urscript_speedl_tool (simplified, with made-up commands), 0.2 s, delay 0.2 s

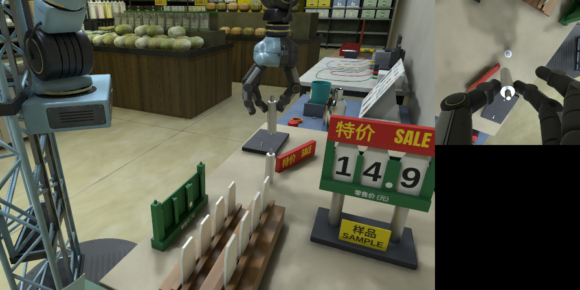R 150 243 833, 0 100 -1, -100 0 1, 19, tips 0 -23 175, 30 57 178, 0 19 180, -30 57 178. Camera 466, 0 40 92, 100 0 0

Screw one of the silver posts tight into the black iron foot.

speedl(in_tool([-0.253, -0.075, 0.044, -0.01, 0.02, -0.53]), a=5)
rq_move(249)
set_thumb([0.000, 0.000, 0.000])
set_index([0.000, 0.000, 0.000])
set_middle([0.000, 0.000, 0.000])
set_ring([0.000, 0.000, 0.000])
